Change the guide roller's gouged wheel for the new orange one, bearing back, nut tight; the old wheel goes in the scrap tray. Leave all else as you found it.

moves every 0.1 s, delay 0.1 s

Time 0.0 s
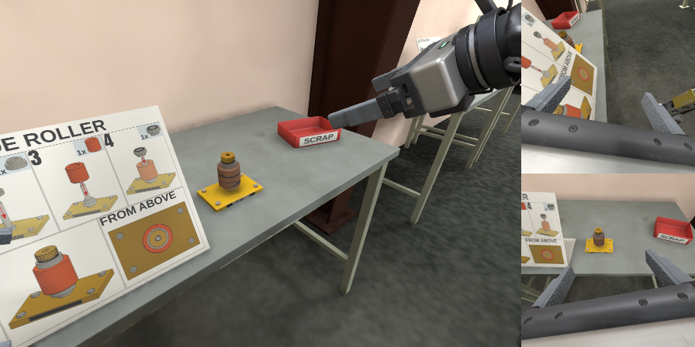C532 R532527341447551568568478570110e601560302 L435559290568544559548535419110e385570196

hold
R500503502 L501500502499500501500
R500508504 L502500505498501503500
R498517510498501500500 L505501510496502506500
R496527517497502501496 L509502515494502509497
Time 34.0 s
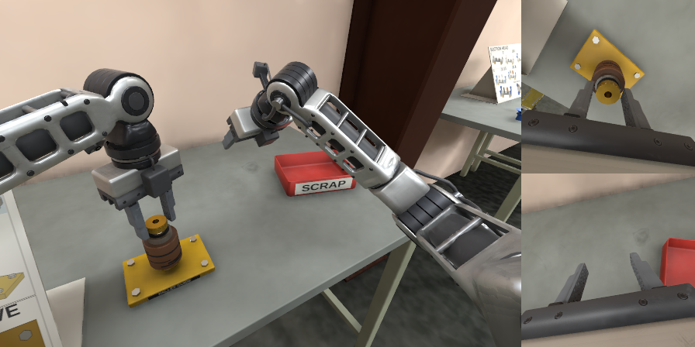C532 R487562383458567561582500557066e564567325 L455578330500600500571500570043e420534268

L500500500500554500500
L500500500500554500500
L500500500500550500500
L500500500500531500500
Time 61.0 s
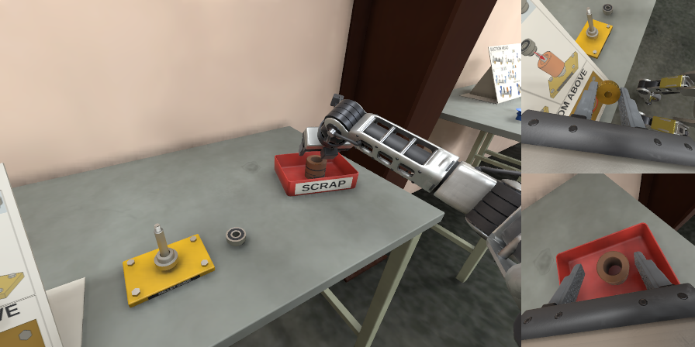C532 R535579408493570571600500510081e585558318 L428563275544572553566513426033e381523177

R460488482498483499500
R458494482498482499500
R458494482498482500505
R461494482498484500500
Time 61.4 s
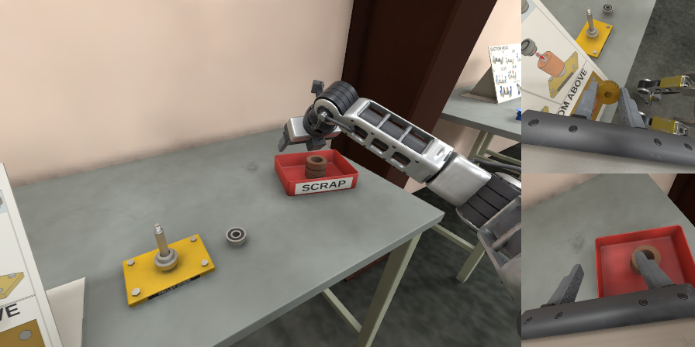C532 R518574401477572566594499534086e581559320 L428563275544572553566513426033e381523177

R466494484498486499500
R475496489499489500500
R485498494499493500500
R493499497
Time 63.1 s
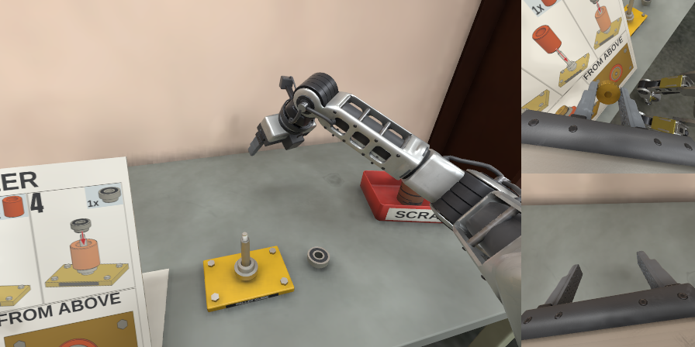C532 R503571394465574558585500552086e576559323 L428563275544572553566513426033e381523177

B515500538
R502500500 L501500500 B508500522
R503499499
R503499499 L501500500
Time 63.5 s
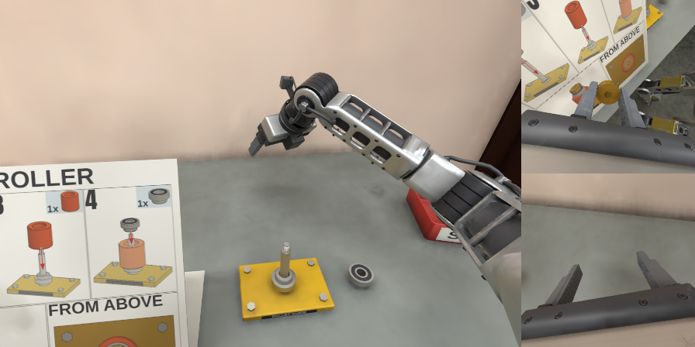C532 R504571394465574558585500552086e576559323 L428563275544572553566513426033e381523177

hold
L500500501
hold
L500499500
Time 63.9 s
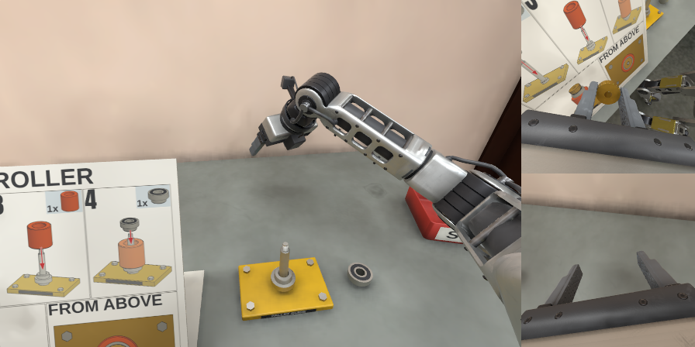C532 R504571394465574558585500552086e576559323 L428563275544572553566513426033e381523177

hold
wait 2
R494501497500498500500
R486502493500495500500
R472504486500491500500
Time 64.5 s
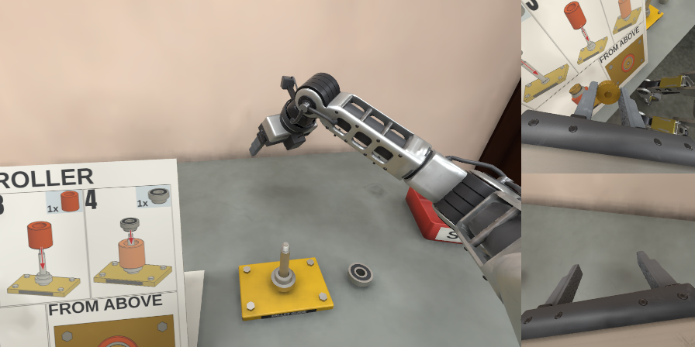C532 R502572393464574557584500554086e575560323 L428563275544572553566513426033e381523177

R461506481500488500500
R454508477500485500500
R450508475500484500500
R449508474500483500500
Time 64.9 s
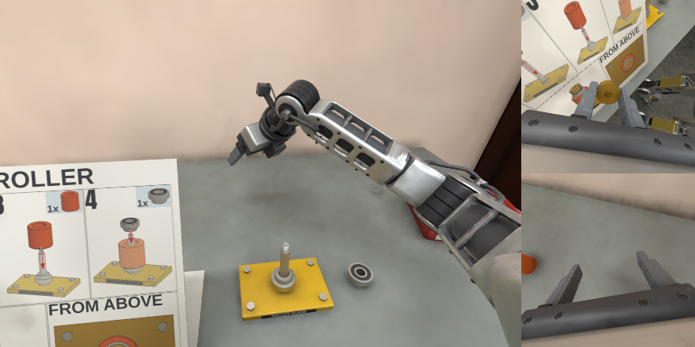C532 R485575385454574549573500569086e567563325 L428563275544572553566513426033e381523177

R449509474500483500500
R450509474500483501500
R450508474500483501500
R450510474500483500500
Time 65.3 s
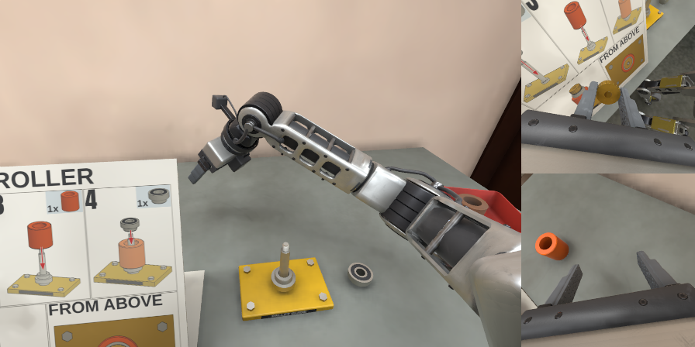C532 R463578373443573536553500585086e554566327 L428563275544572553566513426033e381523177

R450511474500483500500
R454511476500483500500
R459510478500485500500
R470508484500489500500
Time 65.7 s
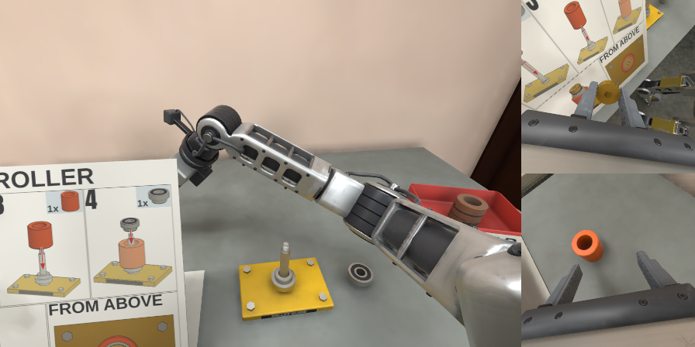C532 R442583363436574520530500595086e539567327 L428563275544572553566513426033e381523177

R482506490500493501500
R493503496500496501500
R498501499
hold
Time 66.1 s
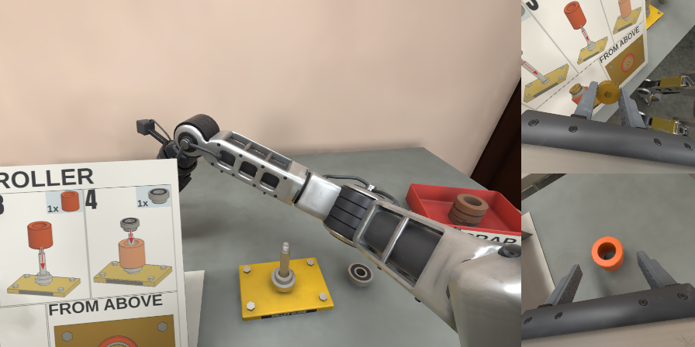C532 R436585359434574514521500598086e536567326 L428563275544572553566513426033e381523177

hold
R496505501500501500497
R491511502500501500489
R484519503
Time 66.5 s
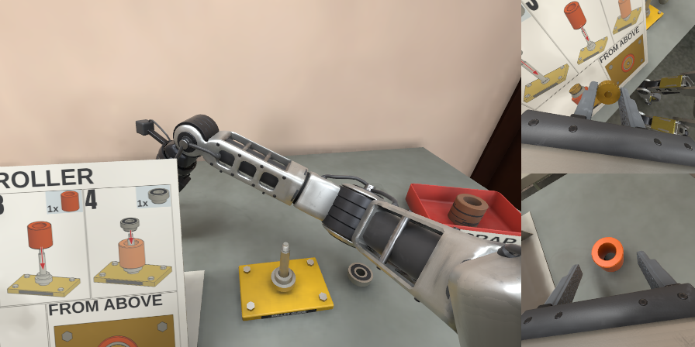C532 R434586359434574514521500598075e534568326 L428563275544572553566513426033e381523177

R480524504500500500496
R482521503
R488514502
R494507501
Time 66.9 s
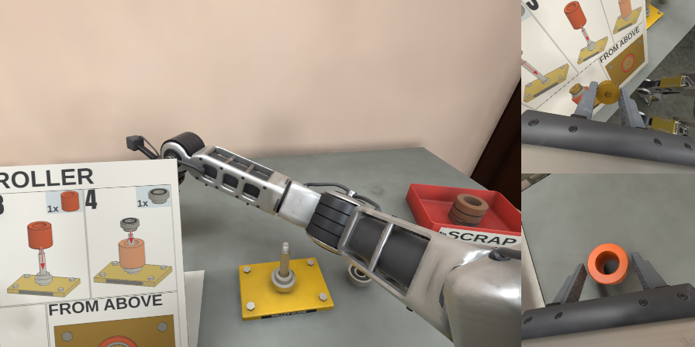C532 R427595360434574514521500598071e527569324 L428563275544572553566513426033e381523177

hold
hold
R500500500500500500460
R500500500500500500460
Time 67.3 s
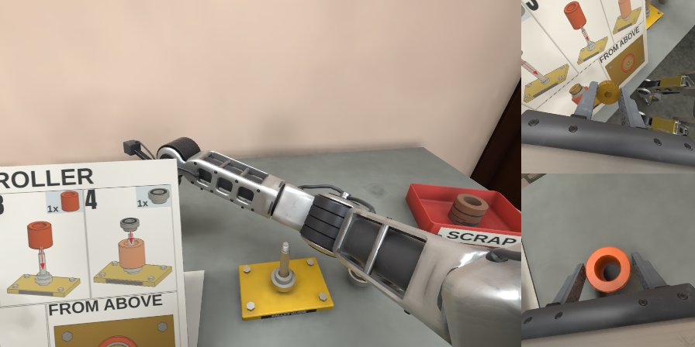C532 R426596361434574514521500598071e527569324 L428563275544572553566513426033e381523177

R500500500500500500460
R500500500500500500490
R500500500500500500490
R500500500500500500490
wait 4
R500494500
R502486500
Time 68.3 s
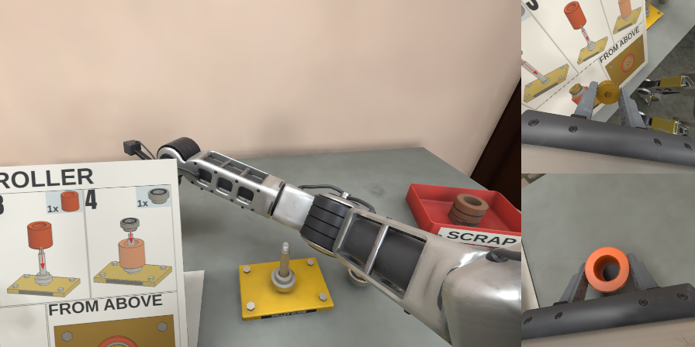C532 R426596361434574514521500598057e527569324 L428563275544572553566513426033e381523177

R509475502500502500500
R518469504500504500500
R531472507500507500500
R542478510500510500500e534500505
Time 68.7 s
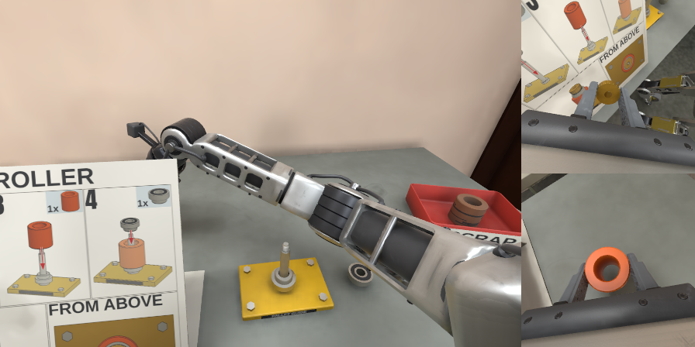C532 R433584362435574518527500596057e533566327 L428563275544572553566513426033e381523177

R548483514500512500500e537502503
R549486517500513500500
R549488519500513500500
R549490521500514500500
